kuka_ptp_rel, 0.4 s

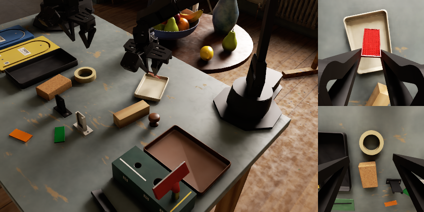R joints 61 25 71 2 86 62, 283 -52 143, -5 0 -100, 2 100 0, 66. L joints 60 5 115 12 67 62, 188 171 74, -21 -1 -98, -13 99 2, 27. Camera 847 665 641, -62 -43 -65, -60 80 5

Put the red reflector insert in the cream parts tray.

L: PTP_REL {A1 -1.61, A2 4.12, A3 2.74, A4 0.83, A5 -6.26, A6 -3.05}
L: GRIP(26.2)
